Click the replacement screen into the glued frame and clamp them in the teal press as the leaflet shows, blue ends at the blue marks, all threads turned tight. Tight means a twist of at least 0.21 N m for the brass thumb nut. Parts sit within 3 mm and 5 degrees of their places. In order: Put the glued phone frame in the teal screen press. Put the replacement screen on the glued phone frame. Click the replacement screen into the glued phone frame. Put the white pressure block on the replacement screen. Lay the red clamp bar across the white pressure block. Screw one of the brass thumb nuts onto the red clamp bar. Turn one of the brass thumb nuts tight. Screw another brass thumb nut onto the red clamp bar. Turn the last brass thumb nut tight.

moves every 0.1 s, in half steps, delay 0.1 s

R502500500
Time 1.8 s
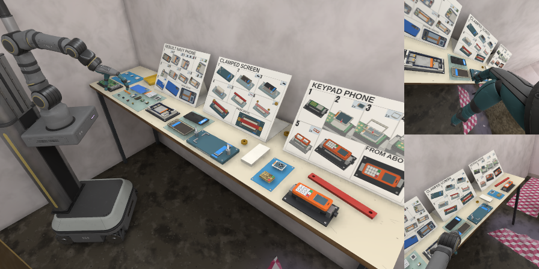C537 R393610494500600500600500498081t513490603i518589604m503590605e292558514

R502494500
R502480500e500482500
R500462498e500464500
R500448498e500450500
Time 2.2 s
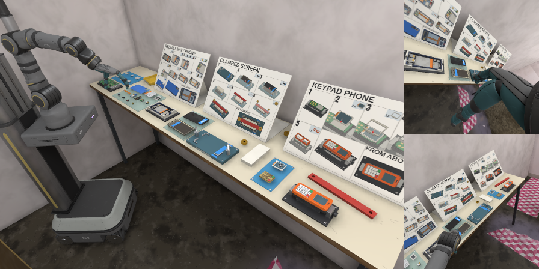C537 R393607494500600500600500498081t513490603i518589604m503590605e292555514

R500444498e500450500
R502444500e500452500
R502450500e500452500
R502456500e500452500
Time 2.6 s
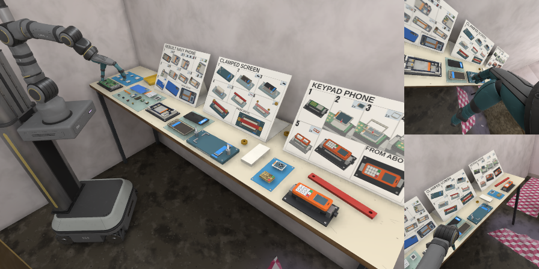C537 R393597494500600500600500498081t513490603i518589604m503590605e292546514

R502468500e502454500
hold
hold
hold
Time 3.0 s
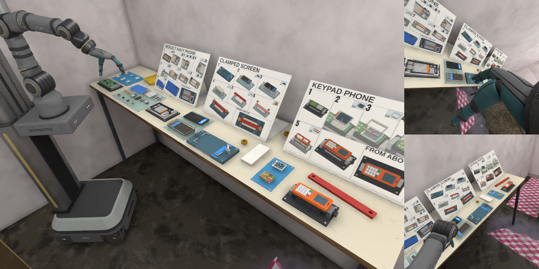C537 R393593494500600500600500498081t513490603i518589604m503590605e292540514

hold
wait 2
B501499504
B503497513
B505494524
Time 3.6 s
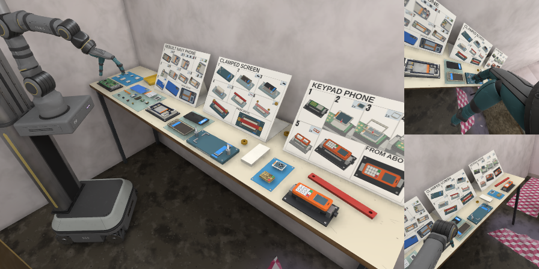C537 R393593495500600500600500498081t513490603i518589604m503590605e292540514

B507491536
B510489547
B512486556
B514484564
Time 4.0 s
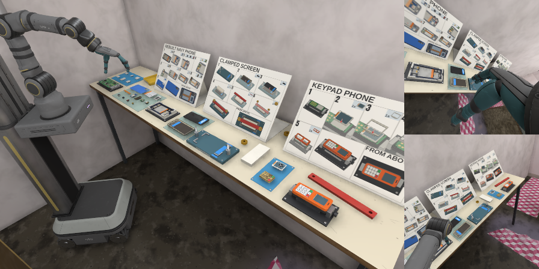C537 R398593504500600500600500510081t513490603i518589604m503590605e296540511

B515483572
B517482577
B517482580
B518481581
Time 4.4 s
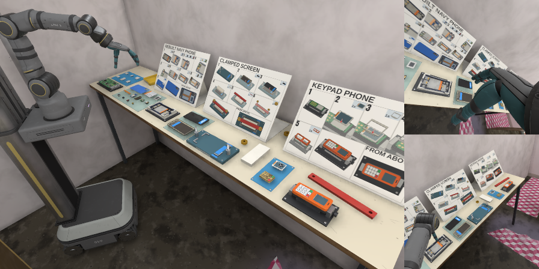C537 R404593523500600500595500531081t513490603i518589604m503590605e303540508

B517481580
B517481578
B516483574
B515484568
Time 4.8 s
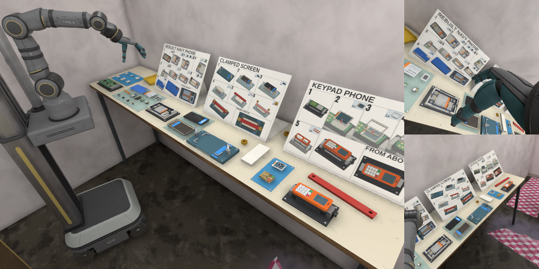C537 R406593544500600500586500552081t513490603i518589604m503590605e311540506

B513486560
B511488551
B508490541
B506493530
